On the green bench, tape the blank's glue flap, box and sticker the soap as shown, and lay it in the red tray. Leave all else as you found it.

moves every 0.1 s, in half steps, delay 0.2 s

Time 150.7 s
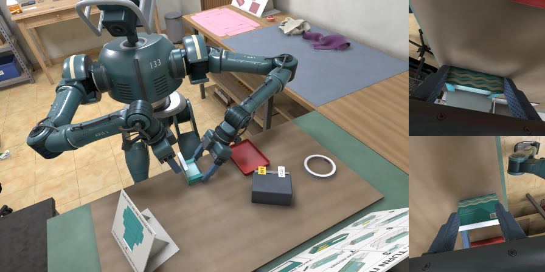C542 R463655388525596509463501593056e377621389 L478671396438574474539500408085e560623468

R545516518
R539522517
R530526513
R520524507
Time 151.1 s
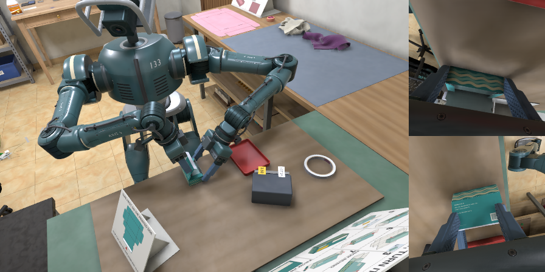C542 R471658391524597509463500593056e384622390 L478671396438574474539500408085e560623468

R512518504
R508512504
R506510502
R504508500
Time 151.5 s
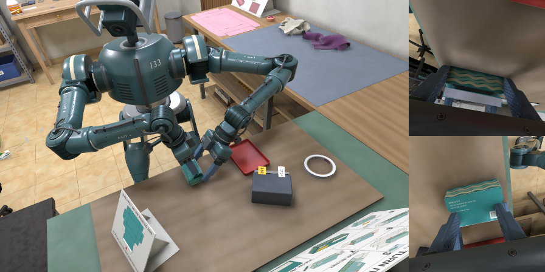C542 R474663393524597509463500593056e388625391 L478671396438574474539500408085e560623468

R502504500
hold
hold
L500502500500500500510
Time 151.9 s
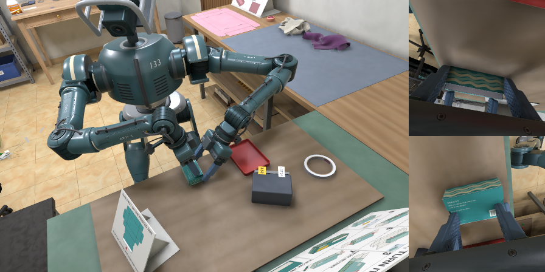C542 R475664393524597509463500593056e388625391 L478671396438574474539500408085e560623468

L500502500500500500503
R498502498
R492506498
R488508496
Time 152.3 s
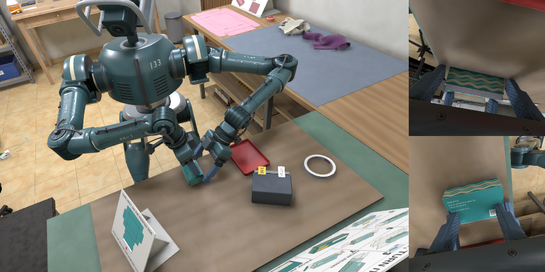C542 R475664393524597509463500593056e388625391 L478671396438574474539500408089e560623468

R484504493
R486506494
R492514496
R496520498
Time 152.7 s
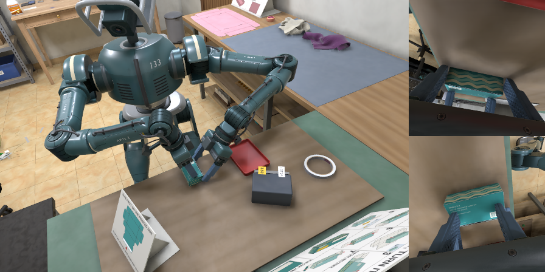C542 R473665392524597509463501593056e386626390 L478671396438574474539500408088e560623468

R498526500 L500500498
R498530500
hold
hold
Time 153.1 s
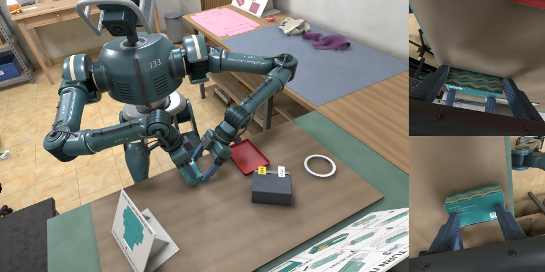C542 R472665392525596509463501593056e385627390 L478671396438574474539500408088e560623468

hold
hold
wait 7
L502502498500500500505
R500530500
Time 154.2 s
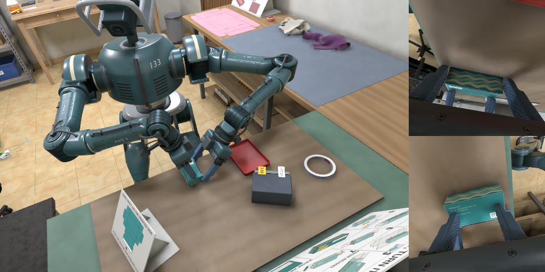C542 R472665392525596510463501593056e385627390 L478671396438574474539500408088e560623467

L508498500
R502530500 L514496504500498500500
L516494507
R504530502500500502500 L514496506500498500500
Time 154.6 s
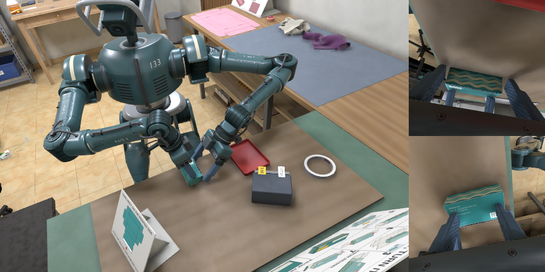C542 R472665392525596510463501593056e385627390 L479670396438574474539500408093e560623468

L510498502
hold
hold
hold
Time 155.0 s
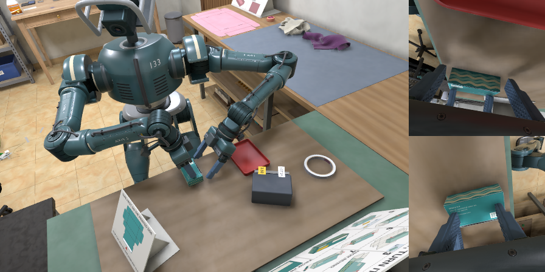C542 R472665392525596509463500593056e386627390 L481669397439574473540499408093e561622471

hold
R504524502 L500502498502500500460
R504516502 L500502498502500500460
R506512502 L502502498500500500460
R506508502 L502500498500500500462
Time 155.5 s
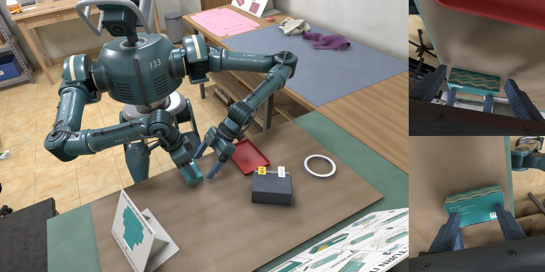C542 R472665392524597509463500593056e386627390 L481669397439574473540500408086e561622471

R506506502
hold
hold
hold
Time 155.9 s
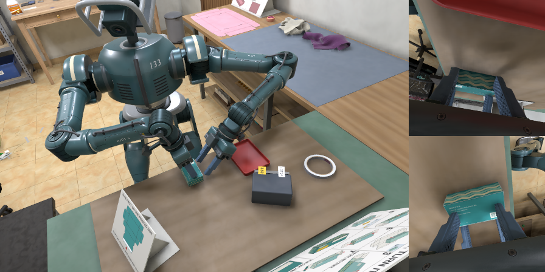C542 R473665392524597509463500593056e386626391 L481669397439574473540500408050e561622471

hold
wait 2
L500502502
hold
hold
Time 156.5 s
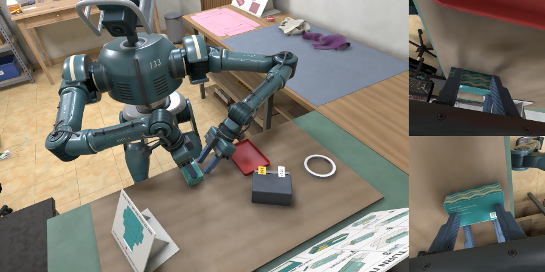C542 R473665392524597509463500593056e387626391 L481669397439574473540500408044e561622471

hold
R500510500 L498502498
R500514500 L494502496
R500518500 L492502496
R498520500 L492500496
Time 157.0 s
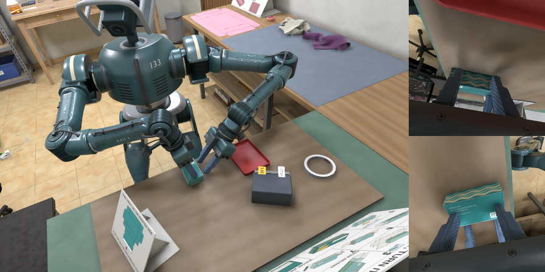C542 R473665392524597509463500593056e386626391 L481669397439575473540500408044e561622471

L492500496
R498522500 L492500496
hold
hold
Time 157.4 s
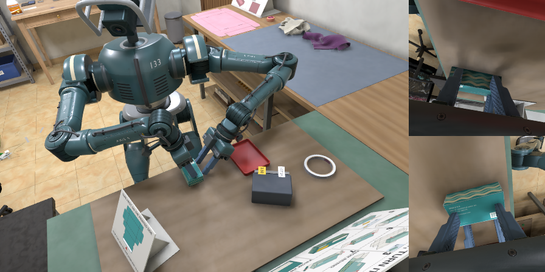C542 R473665392525596509463500593056e386627390 L480669397439575473540500408044e561623469

L494500496
hold
hold
hold
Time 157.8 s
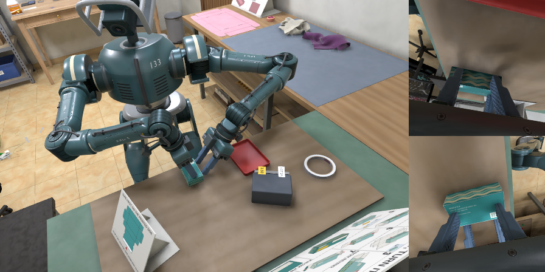C542 R473665392525596509463500593056e386627390 L480669397439575473540500408044e560623469

hold
R500522500500500502520 L504496500500500500488
R500520500 L516492507500500498500
R500510500500498502500 L524480509504498490500
R500496502500496502500 L524464507509498482500
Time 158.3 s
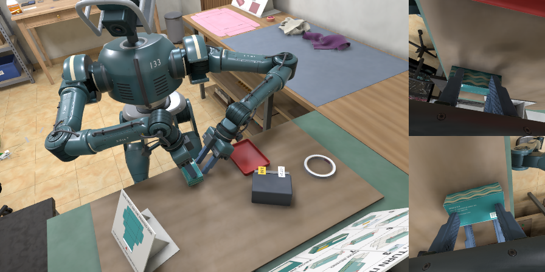C542 R473665392525596509463501593059e386627391 L480669397440575474540500408036e560622469

R498478500498498504500 L526454503513494478500
R498462498496506508500 L532450499515488479500
R500468500498526510500 L544448490517478483500
R502484502500548508500e508474500 L555450482519468485500
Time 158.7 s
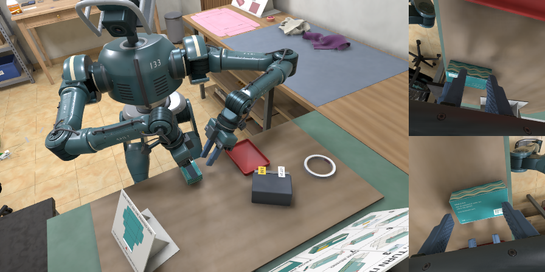C542 R473662392522597509462500592076e387625390 L486661398450584477543501410032e561619470

R500494502502568508500 L563458476521460485500e496470488
R498496502504578508500 L569468474521456483500
R498496502504584508500 L575482473523452481500
R500498502502586508500 L579494473525450481500
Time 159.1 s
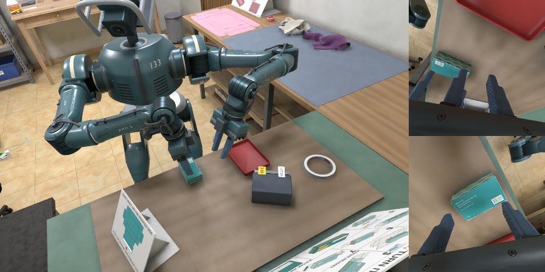C542 R473658392518598502500498600076e389620391 L498651394466592479564506424032e560613466

R500498504502586508500 L581502473525448481500
R500496504504584508500 L579508473525450481500
R498496504504582506500 L573510477523454481500
R498496504502576506500 L565512480519458483500
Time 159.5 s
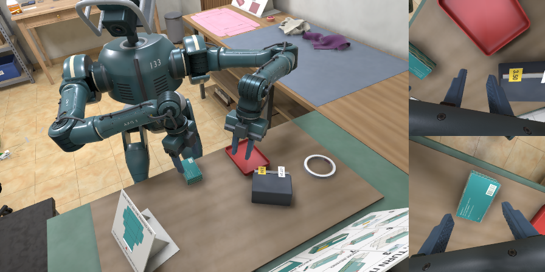C542 R472658393511599495558498581076e393618391 L515650388486598487588506454032e558610461

R498498504502558506500e514488504 L549510486514468488500e489490478
R500500504502538504500 L532508489510480492500e491488484
R500500500500520502500 L516504495504490494500e494494490
hold
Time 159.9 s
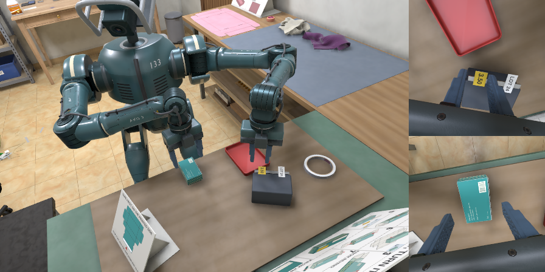C542 R472657394503600494590500544076e397616393 L527652384498600499598501480032e555608455

R500500500 L500500500500500500500
hold
hold
R500520500500500500488 L500514500
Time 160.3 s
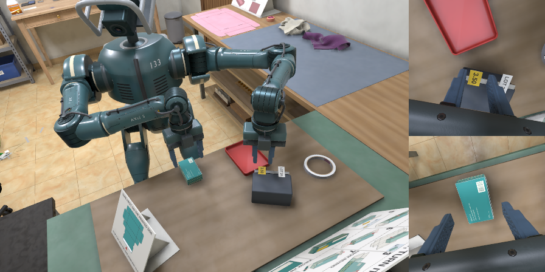C542 R472657394502600493592501539076e397615393 L528652384500600500598500482032e554607454

R500538498 L500526500
R500544498 L500528500
R498538498500498500500 L500520502
R498534500 L500516502
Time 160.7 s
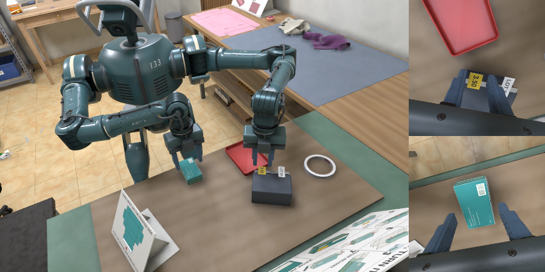C542 R472662394502600493592501539064e397618393 L528656384500600500598500482032e554608454

R500530500 L500514500
R500518500 L500510500
hold
R500500500 L500500500
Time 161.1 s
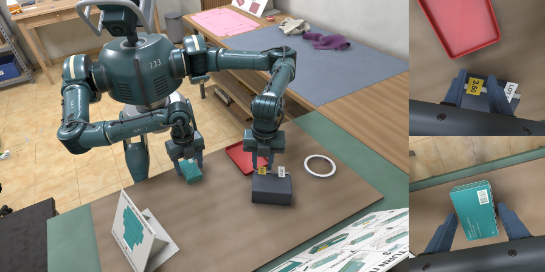C542 R472669393502600493592501540064e396622393 L528659384500600500598500482032e555610454

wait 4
L498498500
hold
hold
hold
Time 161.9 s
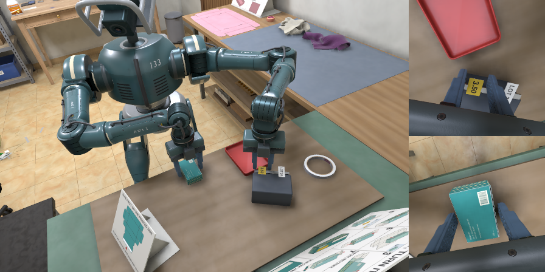C542 R472669393502600493592501540064e396622393 L528659384500600500598500482032e555610454

L500500500500500500497
L502498500500500500496
hold
L500498502500500500497
hold
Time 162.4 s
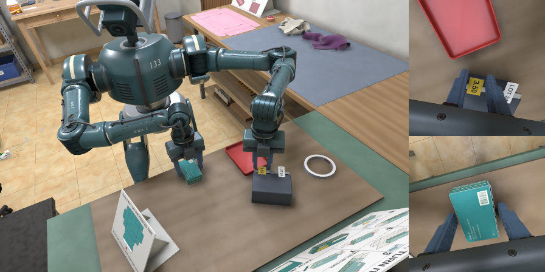C542 R472669393502600493592501540064e396622393 L528659384500600500598500482028e555610454

L500500500500500500497
hold
L498500500500500500497
hold
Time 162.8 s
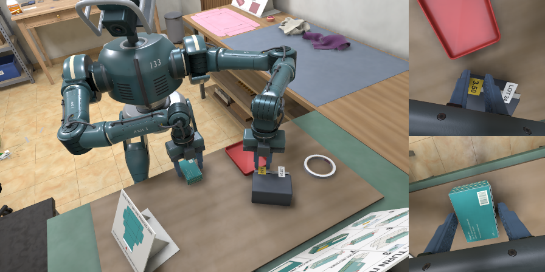C542 R472669393502600493592501540064e396622393 L528658384500600500598500482022e555610454

hold
L500500500500500500496
L500500500500500500509
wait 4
R500500500500500500476 L500496500
L500492500
L500486500
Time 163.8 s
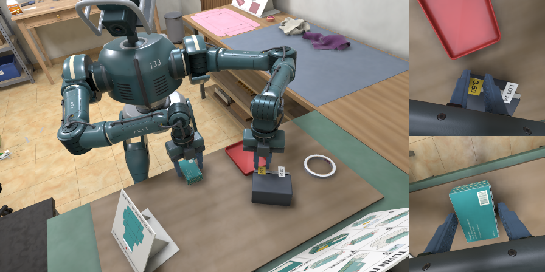C542 R472669393502600493592501540064e396622393 L528658384500600500598500482022e555610454

L500484500
L500482500
L500480500
L500480500
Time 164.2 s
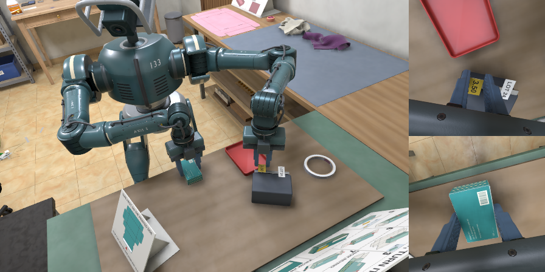C542 R472669393502600493592501540050e396622393 L528656384500600500598500482022e555609454

L500482500
hold
hold
L500500500
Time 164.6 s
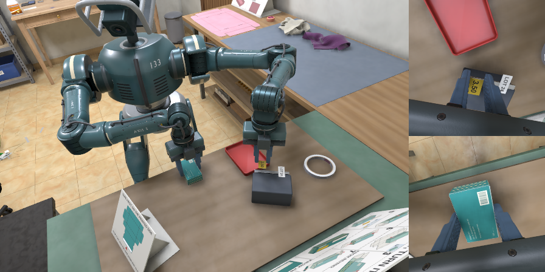C542 R472669393502600493592501540050e396622393 L528652384500600500598500482022e554608454

hold
hold
R500500500500500500516
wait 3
R500490500 L494500502500508498500
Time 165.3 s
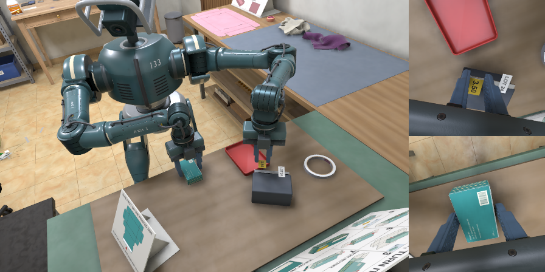C542 R472669393502600493592501540062e396622393 L528652384500600500598500482022e554607454

R500472500 L482502503500524496500
R496460498500496496500 L464506507500544494500
R490460496498486492500 L448508510502564492500e492492488
R480472493494470488500 L436508512502580490500
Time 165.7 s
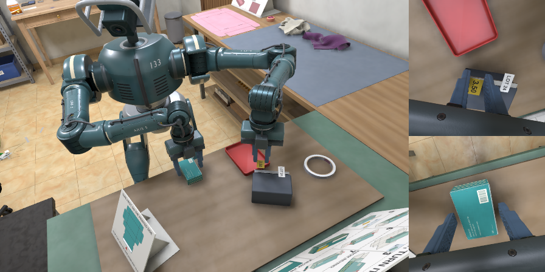C542 R472667393502600493592500540066e396621393 L526652384501600500597498475022e554607453

R472490493493454480500 L429508514502588490500
R466502491491444474500 L427510513502590490500
R462508489491438472500e402528491 L425510513502592488500
R460508491489436472500e398528498 L425510513502592488500
